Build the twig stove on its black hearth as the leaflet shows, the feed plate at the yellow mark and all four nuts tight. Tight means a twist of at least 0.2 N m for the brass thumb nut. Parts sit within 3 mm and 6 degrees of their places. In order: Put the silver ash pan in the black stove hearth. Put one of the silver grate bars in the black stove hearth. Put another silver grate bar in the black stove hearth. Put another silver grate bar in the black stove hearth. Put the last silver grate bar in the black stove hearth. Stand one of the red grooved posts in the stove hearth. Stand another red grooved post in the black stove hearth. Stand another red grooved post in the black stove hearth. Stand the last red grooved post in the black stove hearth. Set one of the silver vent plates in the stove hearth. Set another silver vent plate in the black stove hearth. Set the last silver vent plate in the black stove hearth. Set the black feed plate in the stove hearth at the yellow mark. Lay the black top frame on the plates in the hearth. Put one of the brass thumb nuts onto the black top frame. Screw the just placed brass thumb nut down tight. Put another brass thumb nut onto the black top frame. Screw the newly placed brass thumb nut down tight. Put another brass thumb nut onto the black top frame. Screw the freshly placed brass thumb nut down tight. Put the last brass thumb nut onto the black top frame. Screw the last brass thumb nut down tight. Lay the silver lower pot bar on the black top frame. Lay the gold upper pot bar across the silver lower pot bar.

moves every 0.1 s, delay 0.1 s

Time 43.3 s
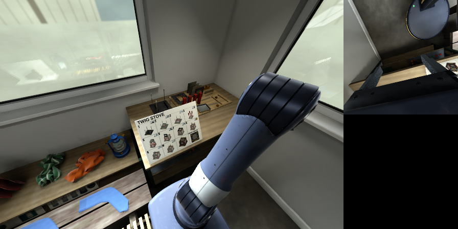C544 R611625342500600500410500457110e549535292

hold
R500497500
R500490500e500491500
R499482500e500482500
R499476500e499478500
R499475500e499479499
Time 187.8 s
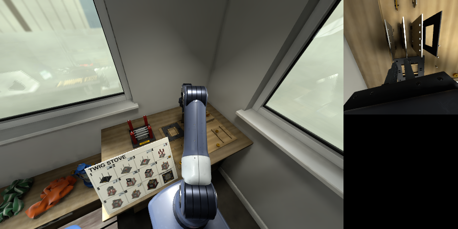C544 R530667426500600500556500417020e526572349

R523501503500508500500
R511499501
R504500499
hold
hold
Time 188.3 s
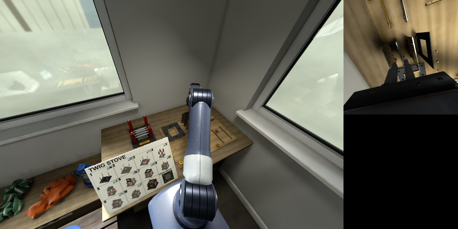C544 R541668428500600499544500410020e532576350

hold
hold
R498499499
R497499499
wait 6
R501506498
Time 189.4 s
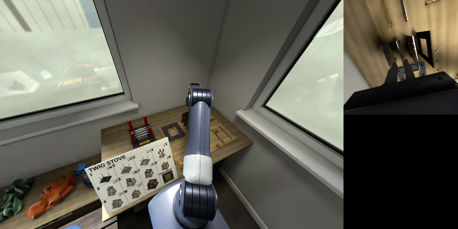C544 R540668428500600500544500410020e532576350

R501513498
R500518498
R500520499
R500519499
R500515499
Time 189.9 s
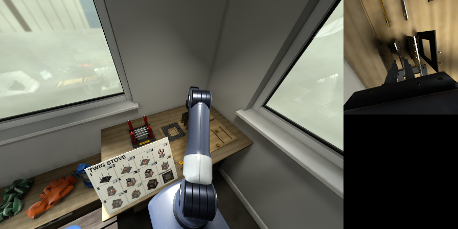C544 R541677428500600499544500410020e532580352

R500508499
hold
hold
R500499499500500499480
hold
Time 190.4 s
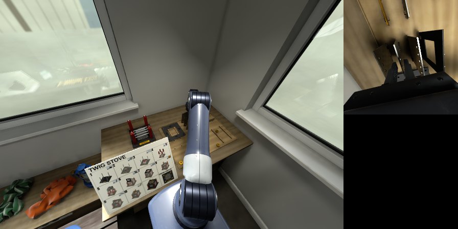C544 R541680428500600500544500410020e532581353

hold
hold
hold
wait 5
R501498498
hold
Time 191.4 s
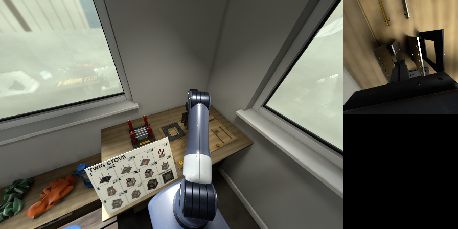C544 R540680428501600499544499410002e532581353

hold
R501499499500500500500
hold
R500497499
R500490499
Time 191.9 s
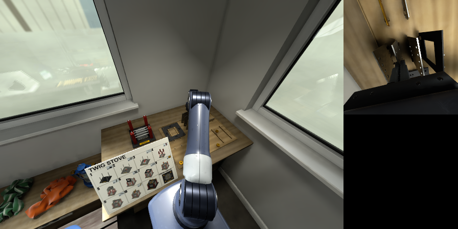C544 R541680428500600500544500410002e532581353

R500480498
R499466498500501500500
R496453497500502500500
R489449496500505500500
R481451494500509500500
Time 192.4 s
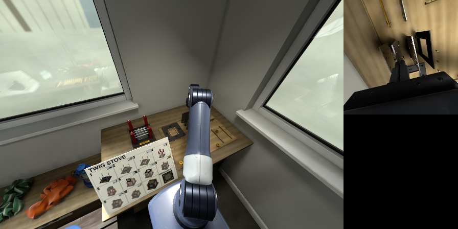C544 R540666427500600500543499410002e531574349

R472460492500514500500
R466471490500517500500
R464482489500518500500
R464489489500518500500
R464492490500519500500
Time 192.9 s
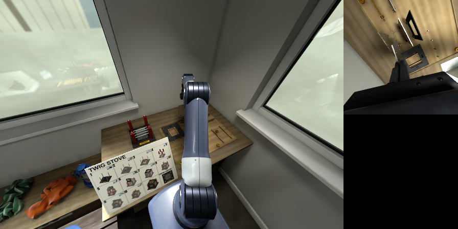C544 R523648423501600499514499401002e522562342

R463492490500519500500
R464493489500518500500
R464492489501518500500
R465492490500518501500
R465493490500518501500
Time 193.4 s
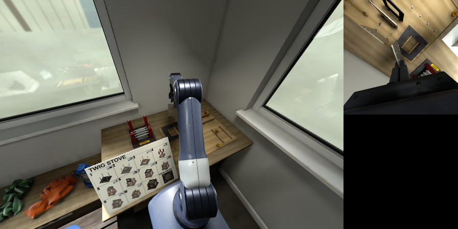C544 R505645418501600500482500402002e514559338

R464493490500519500500
R465492490500518500500
R464492490500518500500
R464492490500518500500
R464492489500519501500
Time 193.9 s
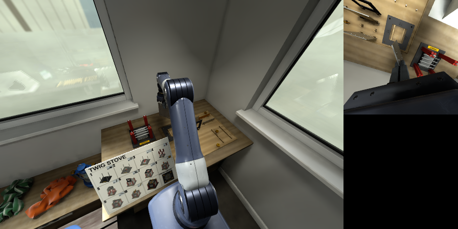C544 R483641413501600499446500416002e504557334

R465493489500519501500
R465493490500518500500
R465493491500518500500
R466492490500518500500
R467494490500517501500
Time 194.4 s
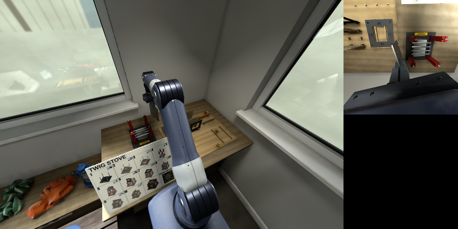C544 R463638408501600499420500440002e495558332

R471502491500515501500
R478511493500512500500
R487516496500507500500
R495516498
R501509500
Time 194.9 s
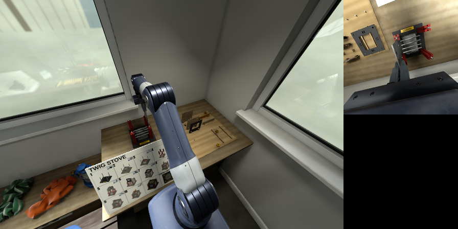C544 R451643405500600499409500458002e490561333

hold
hold
hold
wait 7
R502501500
R502503500501500500500
